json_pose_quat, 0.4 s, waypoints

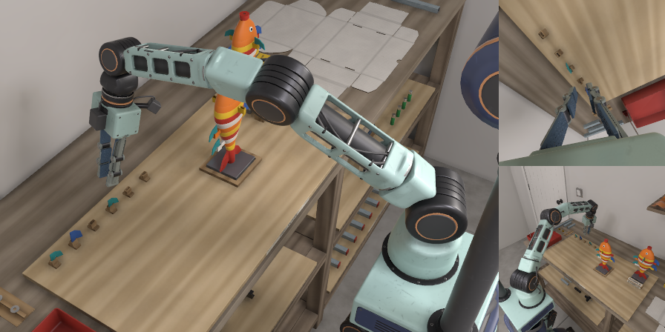R 684 164 163, 10 27 -96, -95 32 -1, 25. Base. Camera -76 821 1121, 37 -61 -70, -85 -52 0
{"arm": {"position": [0.684, 0.164, 0.163], "rotation": [0.118, -0.576, 0.805, 0.081], "gripper": 0.025}, "base": [0.000, 0.000, 0.000]}

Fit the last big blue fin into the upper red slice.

{"arm": {"position": [0.715, 0.260, 0.095], "rotation": [0.142, -0.688, 0.699, 0.134]}}
